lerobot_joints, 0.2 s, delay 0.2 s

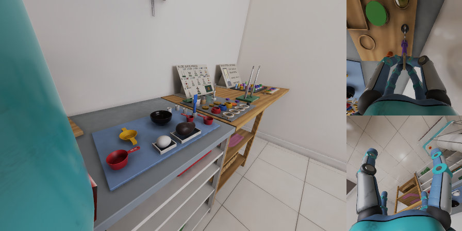R joints 88 87 -62 104 -70 103 130, 410 -388 351, 0 0 -100, 1 100 0, 126, tips 0 -73 123, 72 0 123, 0 72 123, -72 0 123. L joints 64 121 -146 52 -11 62 55, -31 836 163, 0 -1 -100, -85 53 -1, 5, tips 0 10 122, 8 0 122, 0 -9 123, -9 0 123. Torso joints 426. Base. Head 50 25. Camera 135 71 291, 58 69 -42, 76 -64 0
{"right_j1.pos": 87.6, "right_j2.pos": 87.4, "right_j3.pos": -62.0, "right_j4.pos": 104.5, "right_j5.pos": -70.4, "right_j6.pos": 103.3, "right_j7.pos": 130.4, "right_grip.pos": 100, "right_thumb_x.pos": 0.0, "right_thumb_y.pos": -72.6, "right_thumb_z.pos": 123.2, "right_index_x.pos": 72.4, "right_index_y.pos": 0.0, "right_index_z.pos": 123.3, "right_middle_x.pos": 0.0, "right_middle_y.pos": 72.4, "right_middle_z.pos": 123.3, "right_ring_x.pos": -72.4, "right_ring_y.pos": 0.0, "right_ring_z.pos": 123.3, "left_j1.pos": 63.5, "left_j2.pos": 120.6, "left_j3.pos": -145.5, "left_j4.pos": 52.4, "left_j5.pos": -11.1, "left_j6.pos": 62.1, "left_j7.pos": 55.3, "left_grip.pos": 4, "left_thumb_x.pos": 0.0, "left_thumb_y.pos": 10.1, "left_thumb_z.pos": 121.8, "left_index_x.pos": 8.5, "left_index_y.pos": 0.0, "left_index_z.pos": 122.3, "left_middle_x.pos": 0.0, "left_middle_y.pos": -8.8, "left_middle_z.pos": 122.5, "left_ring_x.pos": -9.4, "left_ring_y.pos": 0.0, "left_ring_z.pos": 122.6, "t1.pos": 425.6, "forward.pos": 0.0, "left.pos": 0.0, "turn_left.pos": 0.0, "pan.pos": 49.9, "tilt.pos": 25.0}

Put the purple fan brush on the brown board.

{"right_j1.pos": 87.6, "right_j2.pos": 87.4, "right_j3.pos": -62.0, "right_j4.pos": 104.5, "right_j5.pos": -70.5, "right_j6.pos": 103.2, "right_j7.pos": 130.4, "right_grip.pos": 100, "right_thumb_x.pos": 0.0, "right_thumb_y.pos": -72.5, "right_thumb_z.pos": 123.2, "right_index_x.pos": 72.3, "right_index_y.pos": 0.0, "right_index_z.pos": 123.3, "right_middle_x.pos": 0.0, "right_middle_y.pos": 72.3, "right_middle_z.pos": 123.3, "right_ring_x.pos": -72.3, "right_ring_y.pos": 0.0, "right_ring_z.pos": 123.3, "left_j1.pos": 53.0, "left_j2.pos": 115.3, "left_j3.pos": -146.8, "left_j4.pos": 53.0, "left_j5.pos": 3.3, "left_j6.pos": 59.7, "left_j7.pos": 48.7, "left_grip.pos": 0, "left_thumb_x.pos": 0.0, "left_thumb_y.pos": 1.9, "left_thumb_z.pos": 117.2, "left_index_x.pos": -6.4, "left_index_y.pos": 0.0, "left_index_z.pos": 113.4, "left_middle_x.pos": -2.0, "left_middle_y.pos": 6.2, "left_middle_z.pos": 113.5, "left_ring_x.pos": 5.5, "left_ring_y.pos": 0.0, "left_ring_z.pos": 114.3, "t1.pos": 426.0, "forward.pos": -0.2, "left.pos": 0.0, "turn_left.pos": 0.0, "pan.pos": 49.8, "tilt.pos": 25.0}
